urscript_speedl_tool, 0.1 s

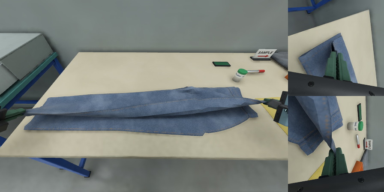R 514 362 293, 23 58 78, 5 -81 58, 3. L -493 376 252, 0 60 80, 50 -69 51, 3. Base. Head 0 48. Camera 460, 0 74 67, 100 0 0

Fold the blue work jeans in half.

speedl(in_tool([0.004, -0.074, 0.016, -0.04, 0.00, -0.04]), a=5) # right
rq_move(255) # right
speedl(in_tool([-0.036, -0.074, -0.013, -0.04, 0.06, -0.02]), a=5) # left
rq_move(247) # left
set_base([0.000, 0.000, 0.00])
set_head([0.00, 0.00])
